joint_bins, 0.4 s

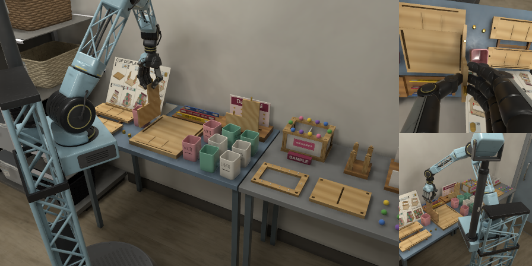R joints -12 35 35 104 -19 50 -64, 550 405 250, -9 3 -100, -47 88 7, 4, tips 0 -16 175, 30 12 178, 0 11 178, -30 11 178. Torso joints 597. Base. Camera -137 -1249 1020, 43 74 -52, 85 -52 -3

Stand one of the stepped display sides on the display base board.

129 134 127 122 128 131 125 0 128 128 129 128 128 128 128 127 128 128 128 128 128 128 128 128
